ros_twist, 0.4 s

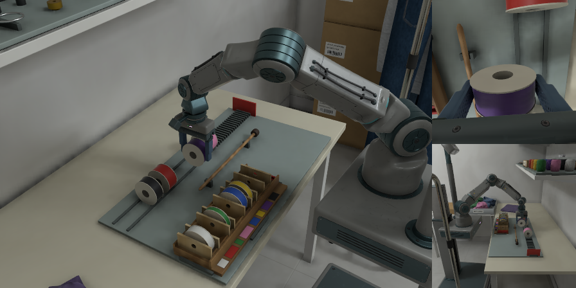R 589 165 100, 1 1 -100, 100 10 1, 79. Base. Camera -146 1001 897, 51 -65 -57, -79 -61 -2

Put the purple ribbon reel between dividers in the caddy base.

twist: {linear: {x: -0.228, y: 0.012, z: 0.072}, angular: {x: 0.00, y: 0.00, z: 0.00}}
gripper: {position: 0.070}
cmd_vel: {linear: {x: 0.000, y: 0.000}, angular: {z: 0.000}}
